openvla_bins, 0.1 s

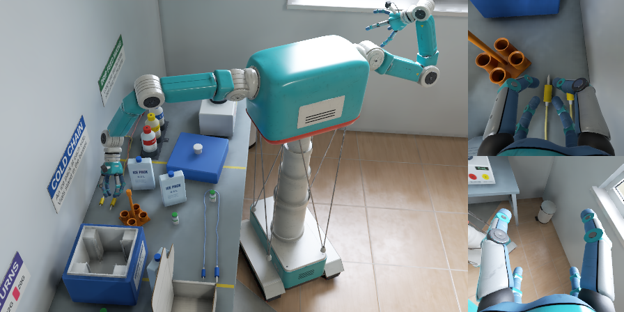R 617 -542 2078, -56 13 82, 80 -16 57, 126, tips 0 -73 123, 72 0 123, 0 72 123, -72 0 123. L -470 146 1886, -2 100 8, -77 3 -64, 33, tips 0 23 123, 23 0 123, 0 -23 123, -23 0 123. Base. Camera 1485, 0 -71 -70

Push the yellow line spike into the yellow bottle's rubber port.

128 128 128 128 128 128 255 128 128 128 128 128 128 128 128 128 128 128 128 128 129 129 128 128 128 67 128 128 128 128 128 128 128 128 128 128 128 128 128 128 128
